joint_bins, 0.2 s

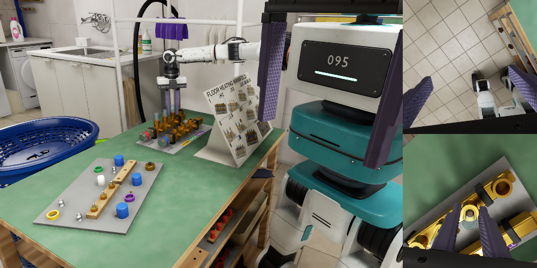R joints 109 111 -112 61 -94 83 -119, 150 -773 882, 0 0 -100, -94 33 0, 29. L joints 115 32 -81 79 -72 115 -127, 474 182 1208, 0 0 -100, 0 -100 0, 128. Torso joints 389. Base. Camera 737 354 1328, -51 -76 -41, -83 55 1

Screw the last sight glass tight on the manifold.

125 128 129 128 129 128 212 0 128 128 128 127 128 128 128 255 127 128 128 128
